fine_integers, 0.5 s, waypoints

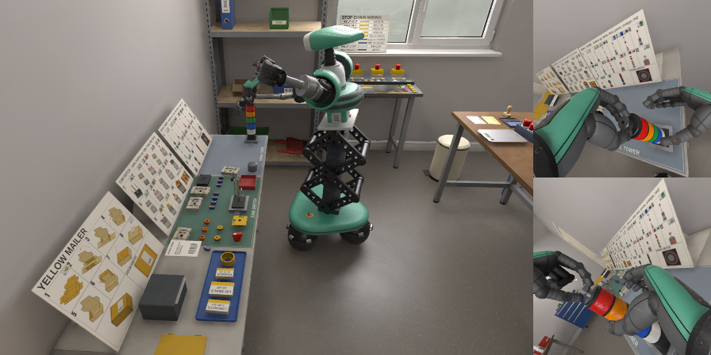R 501 129 195, -72 70 -2, 70 72 0, 71, tips 15 4 125, 21 90 125, 4 90 125, -12 91 121, -28 92 108. L 466 161 262, 0 0 -100, -63 -78 0, 17, tips 15 -30 124, 24 -63 125, 6 -63 124, -10 -40 63, -21 -39 56. Base. Camera -273 1862 942, 30 -78 -55, -94 -35 -1
50142,12948,19544,-6096,-15071,-5970,7145,1488,382,12451,2111,9026,12527,399,9027,12516,-1232,9087,12137,-2795,9249,10793,46600,16090,26206,-29617,10423,-44,1731,1492,-3031,12365,2382,-6254,12512,565,-6270,12447,-1015,-4016,6259,-2089,-3938,5623,0,0,0

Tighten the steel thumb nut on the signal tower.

50122,12979,19545,-6098,-15073,-5967,7164,1502,348,12450,2107,9046,12525,394,9030,12510,-1236,9033,12138,-2794,9245,10795,46558,16159,26175,-22168,22304,-8,129,1581,-4175,12099,2273,-5587,12334,566,-5802,12354,-1008,-4134,5734,-2096,-4002,5271,3,-1,1
